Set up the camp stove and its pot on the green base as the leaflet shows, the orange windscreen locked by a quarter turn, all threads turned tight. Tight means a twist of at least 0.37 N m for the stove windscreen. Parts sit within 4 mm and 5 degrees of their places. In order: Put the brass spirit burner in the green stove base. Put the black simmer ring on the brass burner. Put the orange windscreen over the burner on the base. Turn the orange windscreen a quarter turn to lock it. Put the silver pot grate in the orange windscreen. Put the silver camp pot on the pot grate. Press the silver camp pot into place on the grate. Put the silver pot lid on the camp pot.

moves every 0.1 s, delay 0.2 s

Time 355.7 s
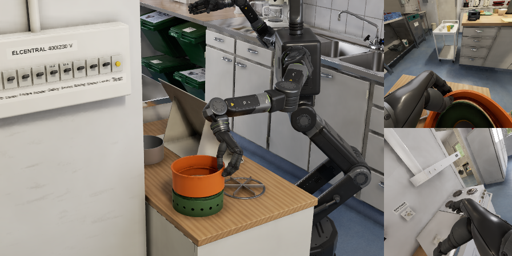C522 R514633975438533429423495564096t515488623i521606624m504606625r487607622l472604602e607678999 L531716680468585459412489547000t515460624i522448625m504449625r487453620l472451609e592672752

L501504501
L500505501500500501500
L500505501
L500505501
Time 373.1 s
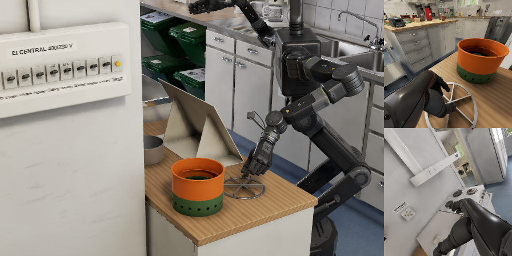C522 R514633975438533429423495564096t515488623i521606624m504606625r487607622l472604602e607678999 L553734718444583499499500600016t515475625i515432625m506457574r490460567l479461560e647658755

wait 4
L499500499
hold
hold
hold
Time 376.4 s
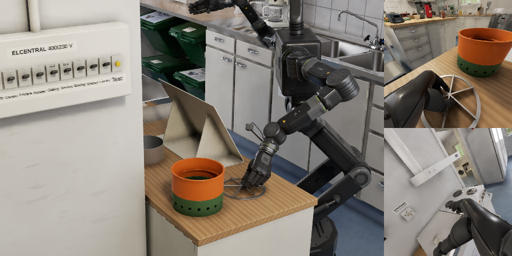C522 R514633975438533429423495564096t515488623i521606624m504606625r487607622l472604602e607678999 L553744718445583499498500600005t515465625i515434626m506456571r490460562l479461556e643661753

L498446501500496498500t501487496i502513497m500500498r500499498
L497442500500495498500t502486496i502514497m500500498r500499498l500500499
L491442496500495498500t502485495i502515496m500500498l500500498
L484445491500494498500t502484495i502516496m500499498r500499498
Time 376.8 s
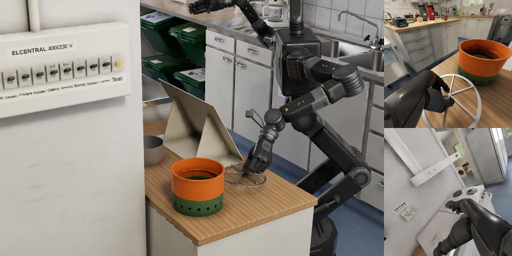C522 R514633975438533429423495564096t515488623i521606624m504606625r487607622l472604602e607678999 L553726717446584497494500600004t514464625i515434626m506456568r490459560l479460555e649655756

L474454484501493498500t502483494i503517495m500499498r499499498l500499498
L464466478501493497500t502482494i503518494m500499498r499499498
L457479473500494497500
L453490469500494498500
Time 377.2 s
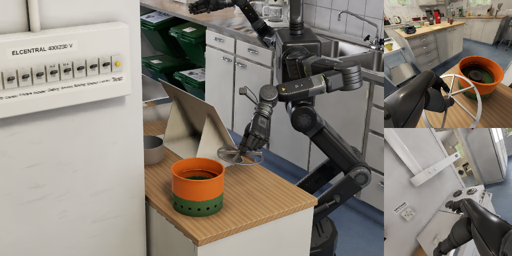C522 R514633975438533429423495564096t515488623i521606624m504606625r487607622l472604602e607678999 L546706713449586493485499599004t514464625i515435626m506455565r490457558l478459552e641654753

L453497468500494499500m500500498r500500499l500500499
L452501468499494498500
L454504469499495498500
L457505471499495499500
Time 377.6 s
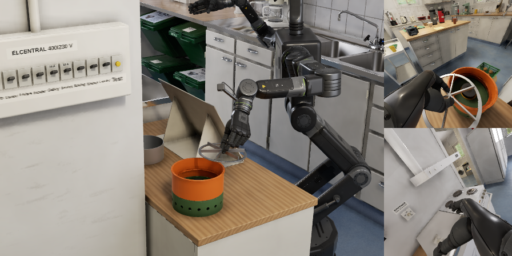C522 R514633975438533429423495564096t515488623i521606624m504606625r487607622l472604602e607678999 L528703700452587490477498597004t514464625i515435626m506455563r490457557l478459551e618661749

L467505478499496499500
L479507487498497499500
L491506494
L498504497
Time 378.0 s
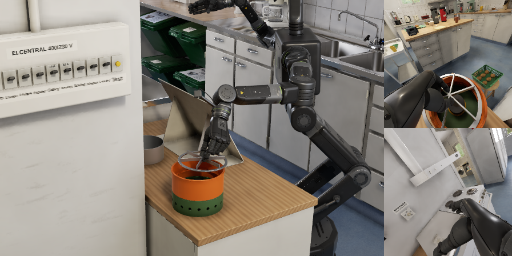C522 R514634975438533429423495564096t515488623i521606624m504606625r487607622l472604602e607678999 L512706690455589488472499596004t514464625i515435626m506455563r490457556l478459551e599667750

hold
L501500500
hold
hold
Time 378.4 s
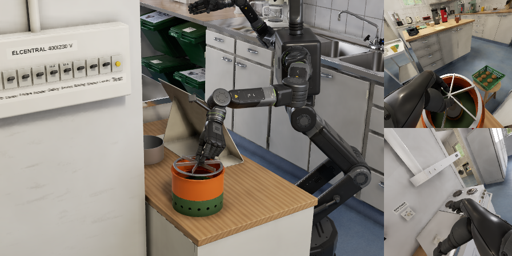C522 R514633975438533429423495564096t515488623i521606624m504606625r487607622l472604602e607678999 L511708688456589486471500596004t514464625i515435626m506455563r490457556l478459551e598668750

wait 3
L501497502
hold
hold
Lt503482494r500499499
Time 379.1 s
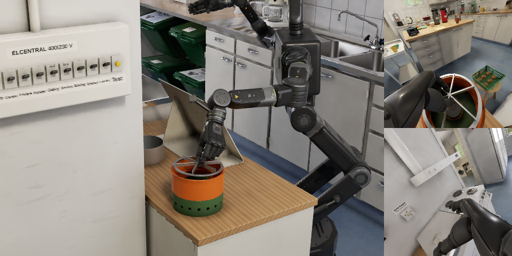C522 R514633975438533429423495564096t515488623i521606624m504606625r487607622l472604602e607678999 L511708688456589486471500596004t514464625i515435626m506455563r490457556l478459551e599667750

hold
hold
L499499501
L499501502501500499500
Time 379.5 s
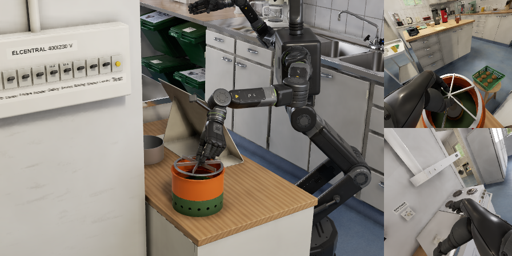C522 R514633975438533429423495564096t515488623i521606624m504606625r487607622l472604602e607678999 L511708688456589486471500596004t515464625i515435626m506455563r490457556l478459551e599667750

L499503502502500499500
L499504502502500498500
L499504502502500498500
L498504503
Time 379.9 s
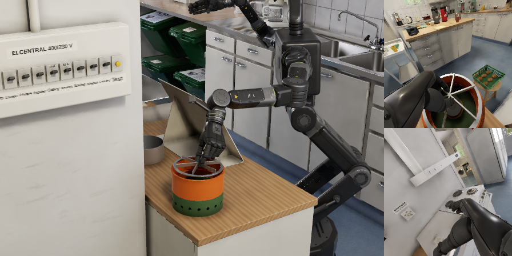C522 R514633975438533429423495564096t515488623i521606624m504606625r487607622l472604602e607678999 L511709689456589488471499596004t515464625i515435626m506455563r490457556l478459551e597668751

L499504502501500499500
L500505501
L500505501
L500504501
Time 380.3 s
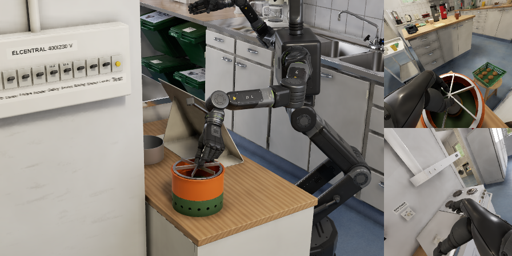C522 R514634975438533429423495564096t515488623i521606624m504606625r487607622l472604602e607678999 L511712689458590490471498596004t515464625i515435626m506455563r490457556l478459551e596669751

L500504501
L501504501
L500504501
L500504501
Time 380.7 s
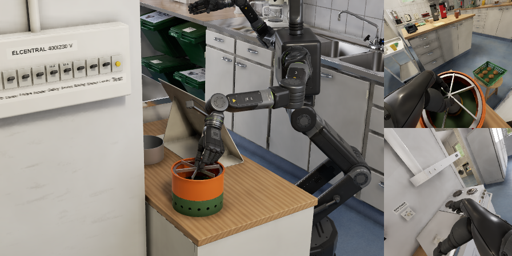C522 R514633975438533429423495564096t515488623i521606624m504606625r487607622l472604602e607678999 L511714689458590490471498596004t515464625i515435626m506455563r490457556l478459551e596669751

L500505501
L500505501
L500504501
L500504501
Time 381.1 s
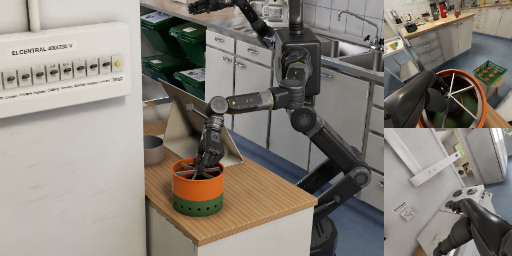C522 R514633975438533429423495564096t515488623i521606624m504606625r487607622l472604602e607678999 L511717689458590490471498596004t515464625i515435626m506455563r490457556l478459551e596670751

L501504501
L500504501
L500504500
L500504501
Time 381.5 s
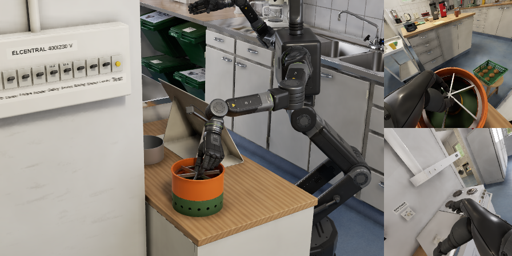C522 R514633975438533429423495564096t515488623i521606624m504606625r487607622l472604602e607678999 L511719689458590490471497596004t515464625i515435626m506455563r490457556l478459551e596670751

L501505501
L500503501
L500498501
hold
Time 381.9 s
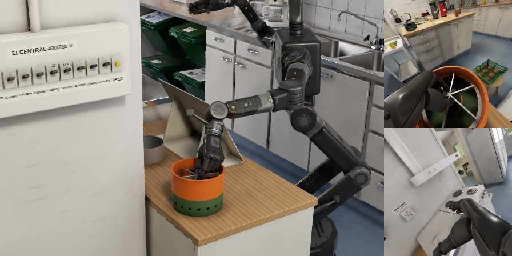C522 R514633975438533429423495564096t515488623i521606624m504606625r487607622l472604602e607678999 L511721689458590489471498596004t515464625i515435626m506455563r490457556l478459551e596671751

hold
hold
hold
hold
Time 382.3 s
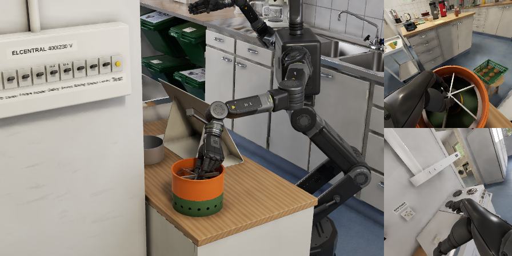C522 R514633975438533429423495564096t515488623i521606624m504606625r487607622l472604602e607678999 L511721689458590490471498596005t515465625i515434626m506455563r490457556l478459551e595670751

L500499501t502486496i502512497
L500500501t501495499i501504499
L500499501t500501500i500499500
Lt500501500i500499500
L500499500t500502500i500499500
Lt500503500i500498500
Lt500507499i500495499m500501502r500501501l500501501
Lt500511499i500493499m500501506r500501502
Lt500510499r500502506l501502505
L500496501t500504499i500499500m500500506r500501504l501501504
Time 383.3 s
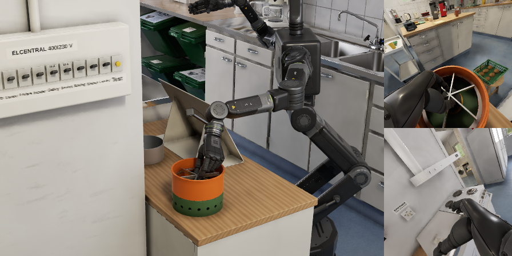C522 R514634975438533429423495564096t515488623i521606624m504606625r487607622l472604602e607678999 L511721689458590490471498596013t515470625i515430625m506456564r490457556l478459551e596671751

L500487502t500499500i500504500m500500506r500503504l501502504
L500475504i500505500r500502504l501501503
L500463512500503501500
L501457521500507502500m500500501
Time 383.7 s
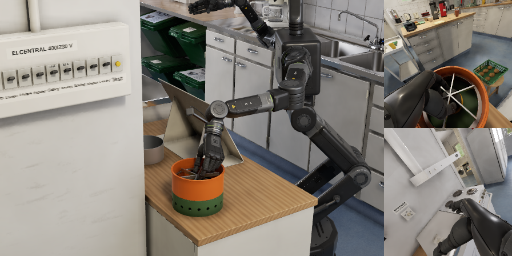C522 R514634975438533429423495564096t515488623i521606624m504606625r487607622l472604602e607678999 L511718690458590490471498596019t515476624i515429625m506456572r490460562l478462556e596670751

L501456532500511503500r500499501l500499501
L502460539500513503500r500499501
L501462543501514503500r500499501l500499501
L501464544501515503500r500500501
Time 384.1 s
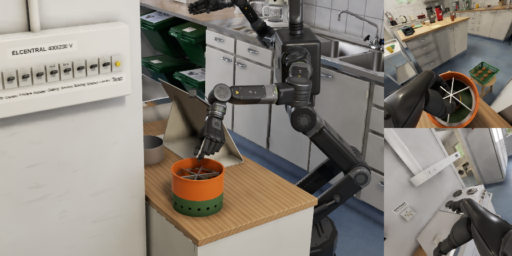C522 R514633975438533429423495564096t515488623i521606624m504606625r487607622l472604602e607678999 L511702699455589494481497598017t515475624i515431625m507456574r490460565l479461559e605665749

L500464545501515503500
L501464545501515504500
L501464545501515504500
L501464543501515503500
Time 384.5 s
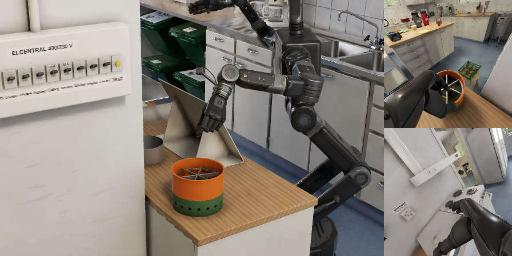C522 R514633975438533429423495564096t515488623i521606624m504606625r487607622l472604602e607678999 L511687717451587503500496600017t515475624i515431625m507456574r490460566l478461559e613662749

L500464544501515503500
L500466543501514503500
L500471540501514503500
L499479534501513503500
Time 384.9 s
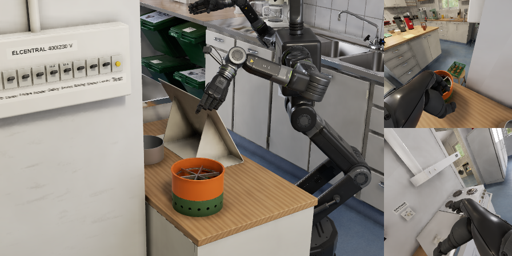C522 R514633975438533429423495564096t515488623i521606624m504606625r487607622l472604602e607678999 L512672736448584515523496597017t515475624i515431625m507456574r490460566l478461559e615661749

L499493521501510502500
L500504509500507502500
L500508502500504501500
L499505500
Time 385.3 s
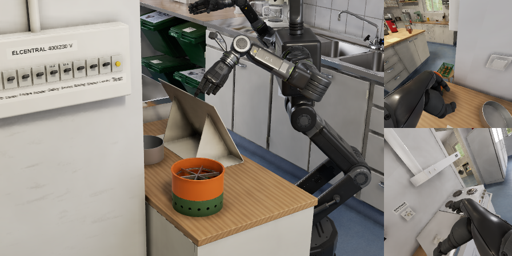C522 R514634975438533429423495564096t515488623i521606624m504606625r487607622l472604602e607678999 L512667746448583523535497593017t515475624i515431625m507456574r490460566l478461559e617660749

hold
L499500500
hold
hold
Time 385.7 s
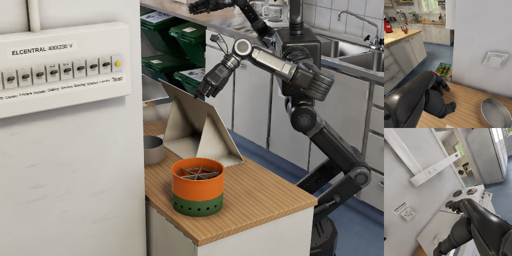C522 R514634975438533429423495564096t515488623i521606624m504606625r487607622l472604602e607678999 L512669746448582524538497593017t515475624i515431625m507456574r490460566l478461559e618660749

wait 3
L499500500
hold
L499500500
hold
hold
B499501499
B496505494
B491512484
B484522473
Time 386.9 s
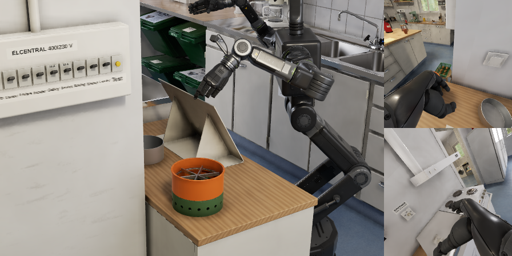C522 R515634976438533429424495564096t515488623i521606624m504606625r487607622l472604602e609678999 L511669746448582524538497592017t515475624i515431625m507456574r490460566l478461559e618660748

B478531462
B473538453
B468545445
B465550439
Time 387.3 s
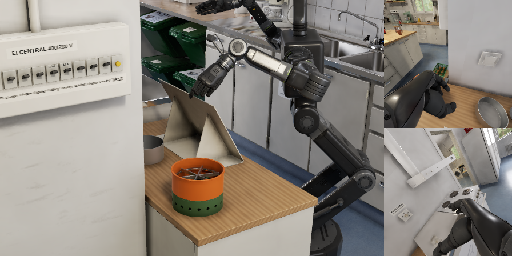C522 R529634975432533434429495570096t515488623i521606624m504606625r487607622l472604602e631678999 L506669747451582528546497589017t515475624i515431625m507456574r490460566l478461559e612660737

B463555434
B462557431
B462557431
B462556431
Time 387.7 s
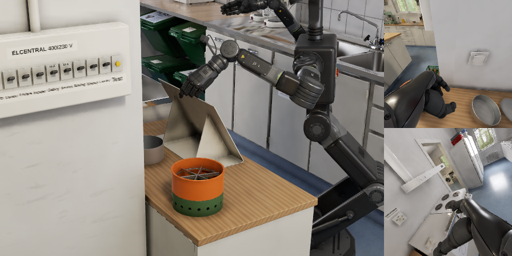C522 R561634968421533448443495582096t515488623i521606624m504606625r487607622l472604602e668678984 L497669748456582537561497579017t515475624i515431625m507456574r490460566l478461559e598660719

B462555432
B465552437
B469546444
B472540451
